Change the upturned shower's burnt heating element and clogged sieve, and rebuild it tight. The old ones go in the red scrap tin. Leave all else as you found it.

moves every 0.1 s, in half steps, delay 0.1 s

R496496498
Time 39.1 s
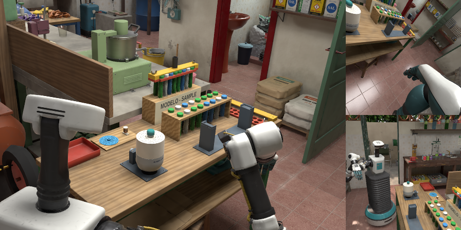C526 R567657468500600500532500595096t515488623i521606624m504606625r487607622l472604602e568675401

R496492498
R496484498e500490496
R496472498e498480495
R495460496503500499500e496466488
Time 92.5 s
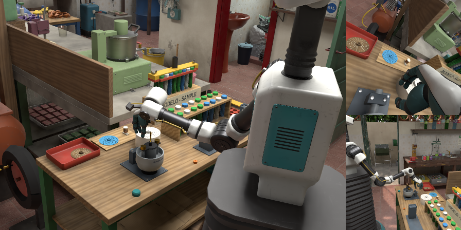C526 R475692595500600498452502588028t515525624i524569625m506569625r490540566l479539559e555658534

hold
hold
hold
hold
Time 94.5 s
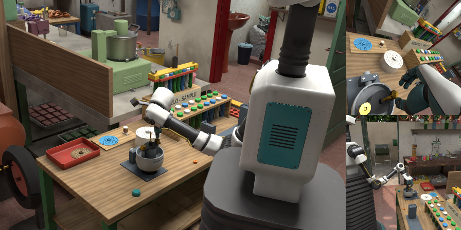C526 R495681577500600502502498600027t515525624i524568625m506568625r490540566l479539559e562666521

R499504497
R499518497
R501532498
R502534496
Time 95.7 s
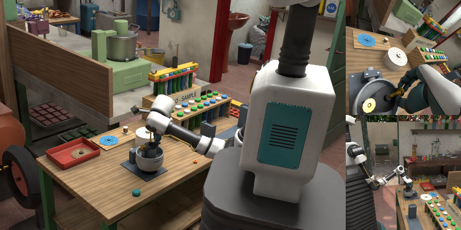C526 R495688577500600502497498600017t515528625i524561625m506560626r490540566l479539559e566667520

R503498497500454500500t502520494i498492497m500492496r500500497l500500498
R505496498500448500500m500491496
R504496500500448500500i498489496m500491496r500500497l501500497
R503496499500448500500t499519494i498487496m500491496r500500497
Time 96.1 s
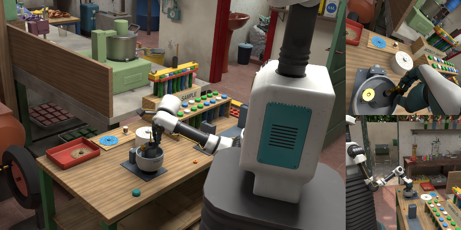C526 R496688577500600502472498596013t517532624i523562626m506558625r490540564l479540557e574667523

R502496501500448500500t498521493i498485495m499491496l500500498
R501496498499446502500t497523491i498484494m499491496r500500497l500500498
R501496498499446502500t495523491l500500498
R500496500500448500500r500500497l500501498
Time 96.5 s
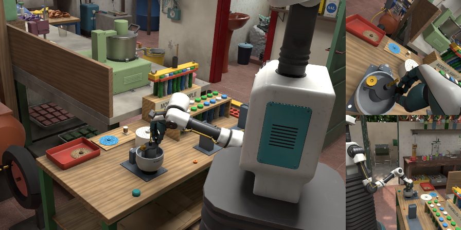C526 R496689577499600501437498577010t521533624i524562626m505555624r491540560l479540554e588661535

R500496500500448500500t492521492l500501498
R498496499500446500500
R498494499500446500500t489521491m501495497r499501499l500501498
R498494499500446500500t487521491i498483493
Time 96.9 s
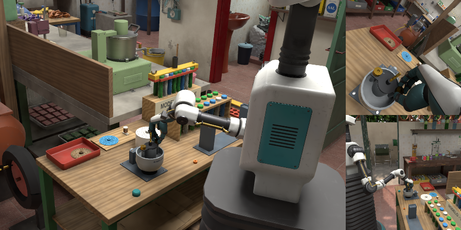C526 R496689577499600501417498555009t523534624i524562626m505554624r491540558l479541552e594654544

R498494499499458502500
R499496497499476502500t487521491i497484494r500501499
hold
Rt498520492i496487495m499488495r500502499
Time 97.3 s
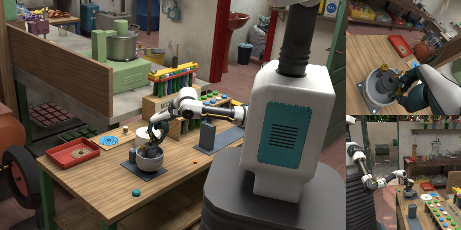C526 R495688577498600500405498530011t513534623i526560625m506559625r490541557l478541551e598646552

R501496503
Rt502515495i497491497m500490496
R501496503501504498500t501505499i499497499m501497499r500499500
R500496500501510498500t500499500i500501500m501501500
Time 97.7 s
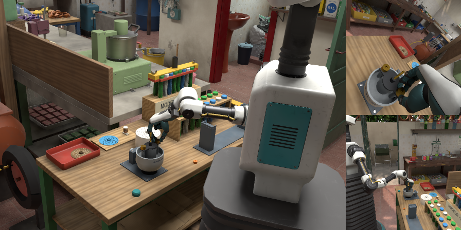C526 R495688576498600500404498529011t510534623i525560625m505559625r490543556l478541551e598646552

R498496499501538498500t499497500i500503500m500503500
R497496503501562498500t499496500i500504500m500505500
R493496517501552498500t502492500i499507499m500508499r500500503l500500503
R489496532501526498500t503495501i499505500m500506500r500499504l500499503
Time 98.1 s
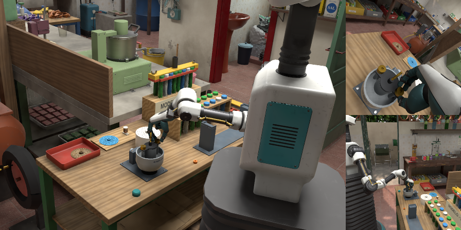C526 R495688577499600500412499548017t510531623i525564625m506563626r490542556l478541551e595652546

R479498539t504497501r500499507l501498506
R471498529l500499503
R465498507i499500500r500499504l500500503
R464496487t502501500r500500502l500500502
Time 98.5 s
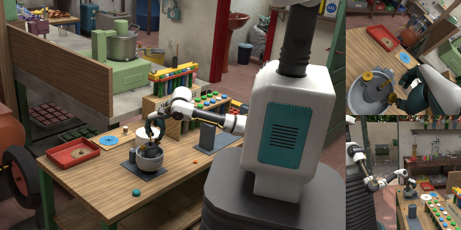C526 R492688584500600500418499558029t513524625i524569625m506568625r490541563l479540556e588655545

R475496470t502500500r500500502
R488496460t505500500
R508498460t506497501l500500501
R524500469t505494501
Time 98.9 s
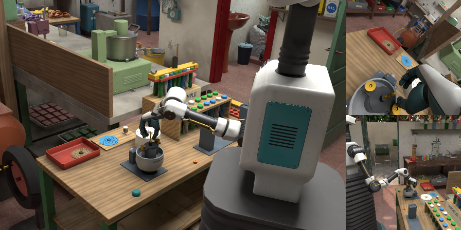C526 R487688579499600501418499558023t514530623i523569625m506568625r490540566l478540558e581660538

R536500487t503492502
R539498505t500491501
R531498524t497493501l501499501
R516498535t494495500
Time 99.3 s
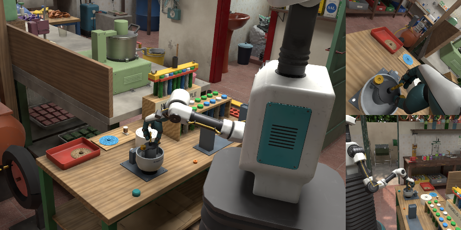C526 R491688577499600501418499558028t522526624i523569625m506568625r490540566l478540559e588658540

R494498534t493500500
R477496525t495503500
R465498505t497504500
R464496487t499505499
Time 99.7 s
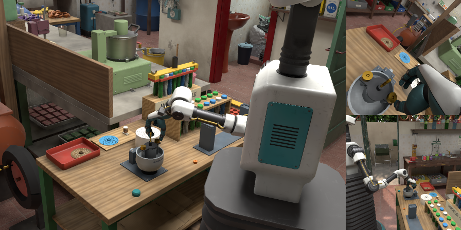C526 R492688584499600501418499558034t514520625i523569625m506568625r490540566l479539560e588655545

R473496471t501504499
R487496462t505504500
R506498459t508500501
R525498467t508496502
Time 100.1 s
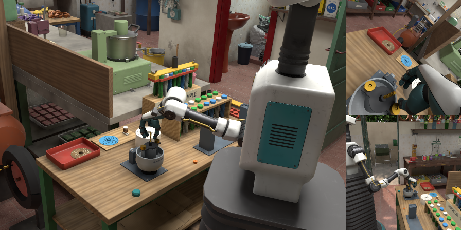C526 R487688581499600501418499557024t509530623i523569625m506568625r490540566l479539560e581659539

R537500485t506493502
R542500504t502489502
R533500525t498489502
R520500536t494490501
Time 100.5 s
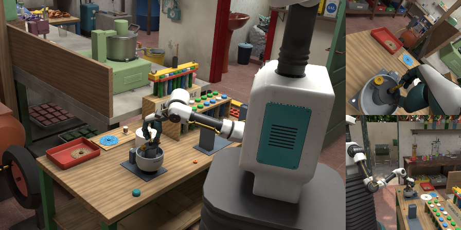C526 R491688577499600501418499558023t522530624i523569625m506568625r490540566l479539560e587658540

R495500537t491495500
R478498528t491502499
R465498507t495504499
R464496487t498506499
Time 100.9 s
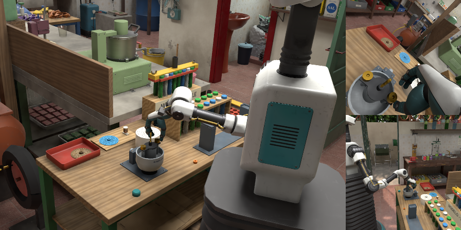C526 R492688583499600500418499558036t514518625i523569625m506568625r490540566l479539560e588655545

R474496470t500505500
R488496460t505505500
R506496459t509502501
R523498466t512497502
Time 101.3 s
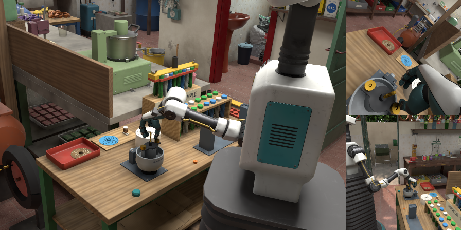C526 R487688580499600501418499557022t507532622i523569625m506568625r490540566l479539560e581660538

R537500485t509492502
R542502504t506488503
R534504523t501486503
R520502534t495487502
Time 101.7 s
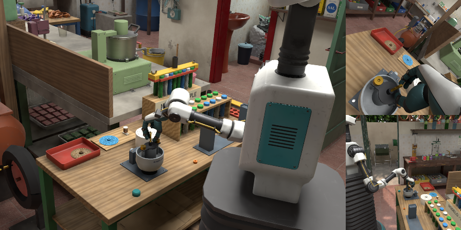C526 R491687577499600501418499558021t523532623i523569625m506568625r490540566l479539560e587658541

R500504537t492489502
R483502532t491497500
R465498511t490505499
R463496491t492510499
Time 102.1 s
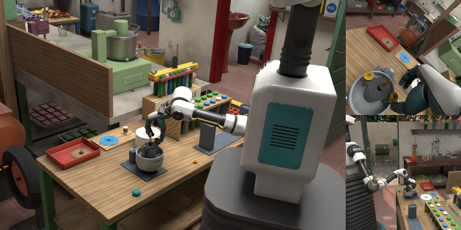C526 R492688584500600500418500558042t517511626i523569625m506568625r490540566l479539560e586655544

R471496471t496514499
R484496461t503514499
R506498455t510512500
R522498457t516506501
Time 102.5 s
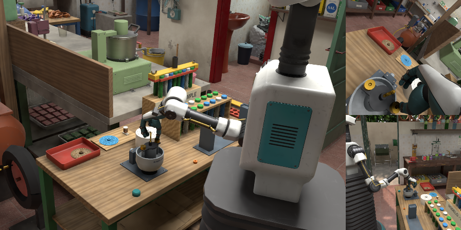C526 R488688580500600501418499557026t499528622i523569625m506568625r490540566l479539560e582659539

R536496471
R541494485t519491504
R531494487497502501500t520483506
R519498486t521477506
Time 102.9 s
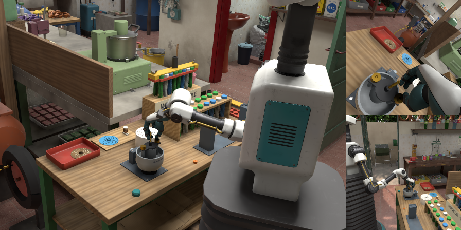C526 R493688578499600502418498557009t504545618i523569625m506568625r490540566l479539560e589657541

Rt523476505
Rt520482503
Rt499496501
Rt489504500
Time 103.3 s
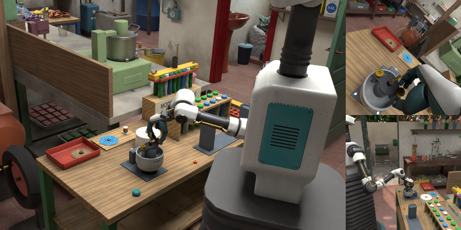C526 R495688576499600501418499557034t528520624i523569625m506568625r490540566l479539560e592656542

Rt487507500
R502498501
R502496501
hold
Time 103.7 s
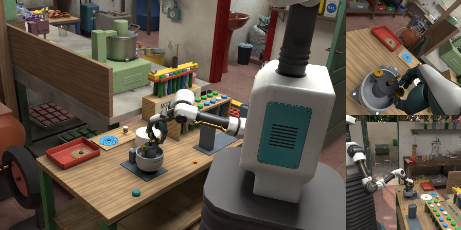C526 R495688577499600500418499558029t516524625i523569625m506568625r490540566l479539560e592656543

R498496499
hold
R498498499
R498498504
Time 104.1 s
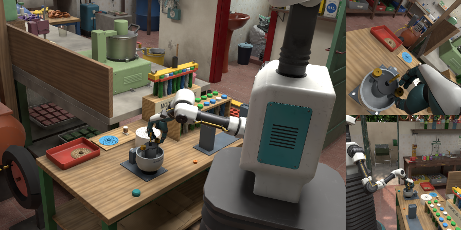C526 R495688577499600500418499558028t515525625i523569625m506568625r490540566l479539560e592655543

R493498521
R488496534
R479496535
R471496523t500502499
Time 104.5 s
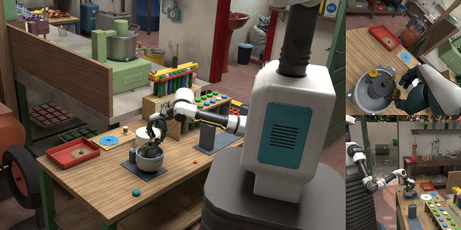C526 R494688581499600500418499558030t515523625i523569625m506568625r490540566l479539560e591654545

R464498503
R465498485
R475496470
R492498462
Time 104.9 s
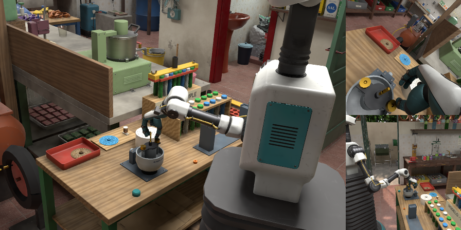C526 R488688584499600500418499558027t512526624i523569625m506568625r490540566l479539560e583657543

R513498462t503497501
R529500471t503495502
R539500490t502491502
R539500510t499487503
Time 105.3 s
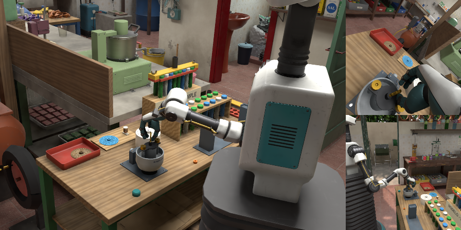C526 R488688578499600501418499557019t518534622i523569625m506568625r490540566l479539560e584659539

R532500528t495486502
R517502537t489487502
R497500538t486494500
R477498525t489503499
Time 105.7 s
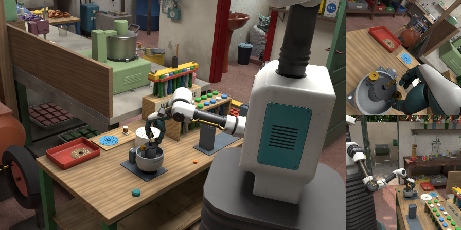C526 R494688582499600500418499558037t518516626i523569625m506568625r490540566l479539560e590654545

R464498503t498506499
R464498483t501507500
R476496468t503506500
R493496460t506503500
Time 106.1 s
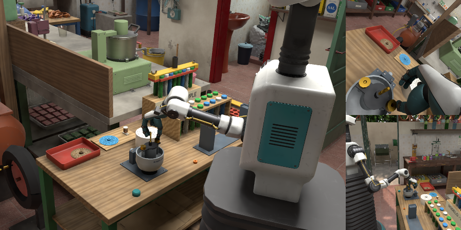C526 R488688583499600501418499558029t509524624i523569625m506568625r490540566l479539560e582658541

R512498462t507499500
R527500470t507495501
R539500490t504492502
R539500510t500489502
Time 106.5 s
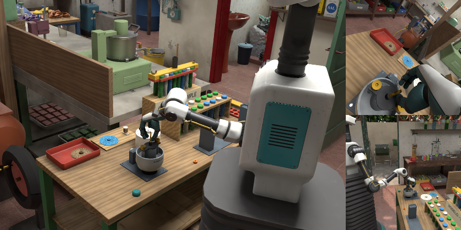C526 R488688577499600501418499557020t518533623i523569625m506568625r490540566l479539560e584659539

R529498529t496492501
R513500538t493496500
R490498535t494502500
R472498521t497503500
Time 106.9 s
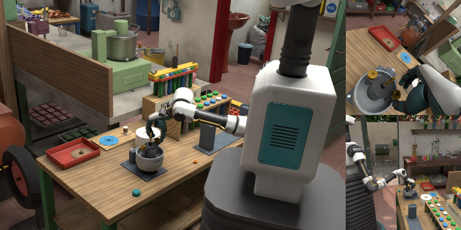C526 R494688582499600500418499558034t517520625i523569625m506568625r490540566l479539560e590654545

R463496500t499504500
R466498484t500504500
R478496469
R496498464t503500500
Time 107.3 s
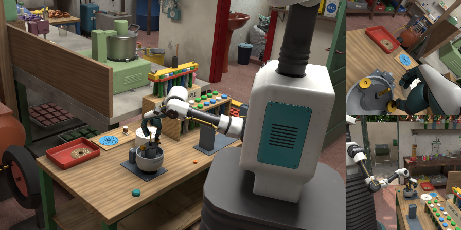C526 R488688583499600500418499558028t513525624i523569625m506568625r490540566l479539560e583657542

R515498465
R530500474t501495500
R538500492t499493501
R538500512t496493501
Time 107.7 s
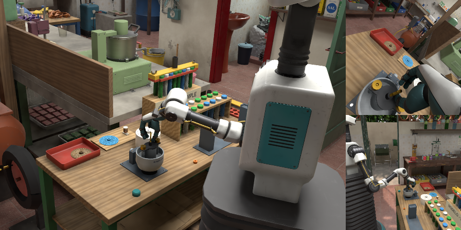C526 R489688577499600500418499558026t519528624i523569625m506568625r490540566l479539560e586658540

R527498529t494495500
R511498537t493500499
R489498532t496503499
R473498519t499503500
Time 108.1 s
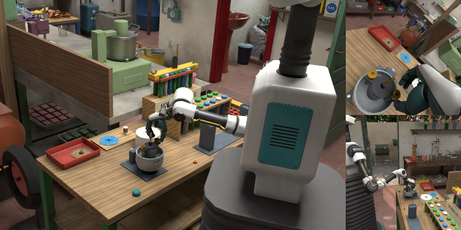C526 R494688582499600500418499558032t514522624i523569625m506568625r490540566l479539560e590654545

R465498501t501503500
R468496484
R477496471
R495498461t502500501
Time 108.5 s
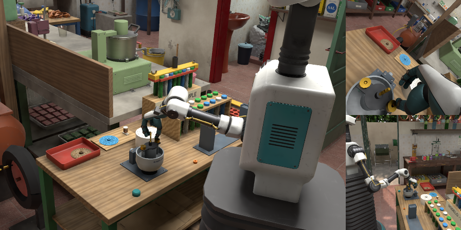C526 R488688583499600500418499558028t513526624i523569625m506568625r490540566l479539560e583657543

R515498459t502497501
R533500466t502495501
R547500487t499492501
R546498504
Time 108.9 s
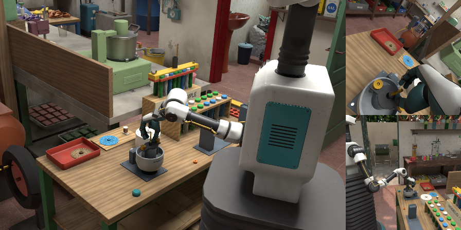C526 R489688576499600501418499558026t517528624i523569625m506568625r490540566l479539560e584659538

R528498510t497497501
Rt499500500
R499498497t499502500
hold
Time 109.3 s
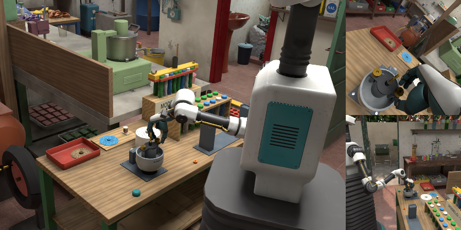C526 R495688578499600500418499558031t515523625i523569625m506568625r490540566l479539560e592655543

hold
hold
hold
R500496496
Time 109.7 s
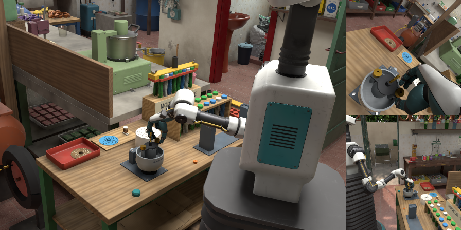C526 R495688577499600500418499558029t515525625i523569625m506568625r490540566l479539560e592655543

hold
hold
hold
R496498516
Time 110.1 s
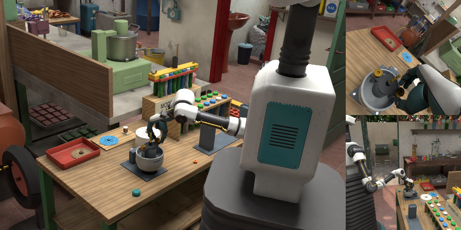C526 R495688577499600501418499558029t515525625i523569625m506568625r490540566l479539560e592656543

R490498535
R481496540
R472496525
R465496505
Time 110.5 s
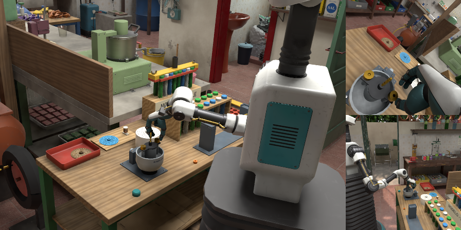C526 R493688583499600500418499558029t514524625i523569625m506568625r490540566l479539560e590654545

R464498487t501502499
R473498471
R488498460t503499500
R509498463t503496501
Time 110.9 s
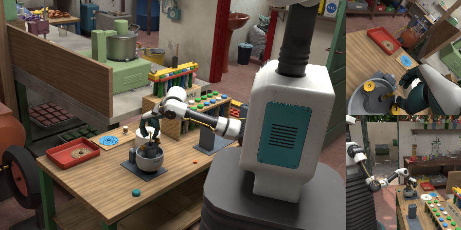C526 R487688581499600500418499557024t514530623i523569625m506568625r490540566l479539560e582658541

R527498472t502495501
R537498489t500495501
R536498506t498496501
R526498526t496497501
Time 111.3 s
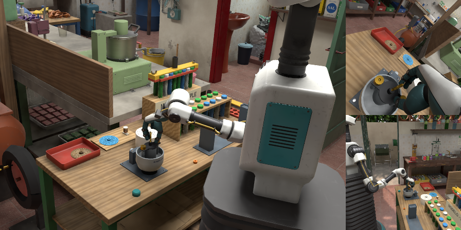C526 R491688576499600501418499558029t519524624i523569625m506568625r490540566l479539560e586659539

R511498535t496500500
R491498533
R474496522t499503499
R464496504
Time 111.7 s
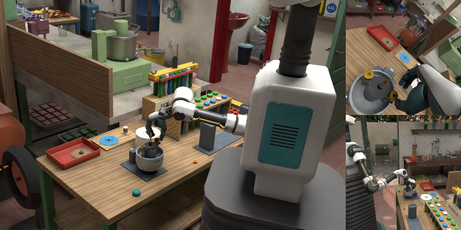C526 R492688583499600500418499558030t514523625i523569625m506568625r490540566l479539560e588655545

R464496487t501502500
R475498472
R490498461t504499501
R510498461t504497501
